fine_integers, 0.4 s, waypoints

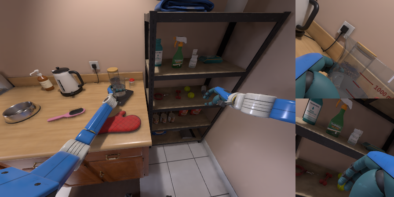R 568 -305 205, 40 25 -88, 91 -19 36, 25, tips 15 27 124, 21 67 125, 4 67 125. L 840 279 100, 88 -44 -18, -45 -89 0, 96, tips 13 14 121, 20 -105 123, 3 -101 126. Base. Camera 142 3 556, 77 3 -63, 4 -100 0
56835,-30518,20479,22450,19546,7361,2518,1509,2669,12408,2121,6692,12545,418,6683,12544,84027,27874,10027,21468,-5031,17960,9600,1279,1443,12081,1996,-10520,12261,264,-10129,12595,0,0,0

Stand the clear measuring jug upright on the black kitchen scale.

56639,-30573,20533,22440,19546,7391,2516,1531,2673,12426,2107,6737,12582,419,6633,12477,84079,27772,9766,21502,-4999,17984,8755,1557,439,12281,2009,-9974,12430,439,-8537,12598,9,-13,0
